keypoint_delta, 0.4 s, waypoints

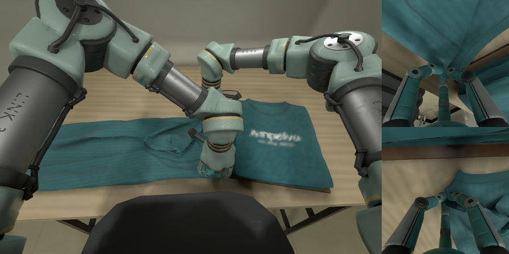R 63 512 473, 0 100 0, -66 0 -75, 3, tips 0 -6 147, 8 7 147, -10 6 146. L 75 512 251, 5 100 0, 22 -1 97, 1, tips 0 5 147, 11 -6 142, -5 -8 148. Base. Head -3 50. Camera 538, 0 77 64, 100 0 0

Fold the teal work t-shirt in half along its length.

R502474502525500534474500464t500534474i461476460m536479465 L502475496512500539488501463t500467473i472516477m538528458 B500500500 E501500
